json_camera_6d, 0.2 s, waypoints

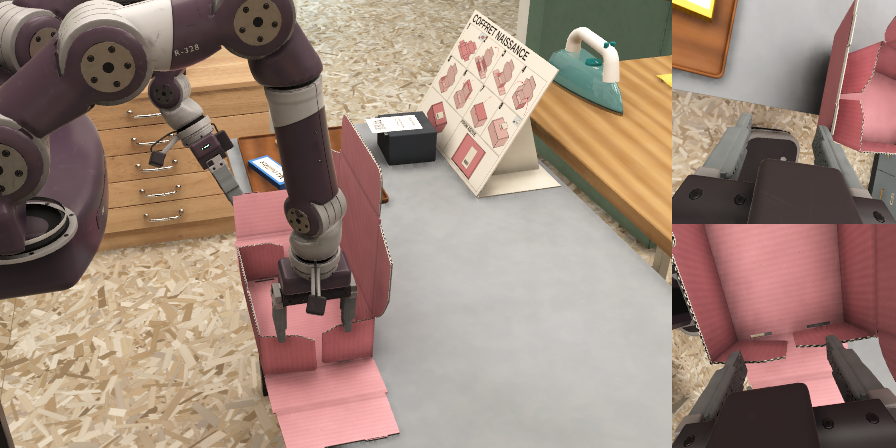R -33 149 1195, -3 76 65, 97 -13 19, 88. L -189 -54 1515, 49 83 24, 22 15 -96, 68. Base. Camera 1632, -2 -86 -52
{"right": {"position": [-0.033, 0.149, 1.195], "rotation": [-0.227, -0.634, 0.740, 0.974, -0.127, 0.190], "gripper": 0.088}, "left": {"position": [-0.189, -0.054, 1.515], "rotation": [0.840, -0.531, 0.112, 0.223, 0.150, -0.963], "gripper": 0.068}, "base": [0.000, 0.000, 0.000]}

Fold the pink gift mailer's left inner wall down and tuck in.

{"right": {"position": [-0.032, 0.157, 1.201], "rotation": [-0.228, -0.633, 0.740, 0.973, -0.129, 0.189], "gripper": 0.090}, "left": {"position": [-0.175, -0.065, 1.472], "rotation": [0.856, -0.514, 0.063, 0.227, 0.263, -0.938], "gripper": 0.068}, "base": [0.000, 0.000, 0.000]}
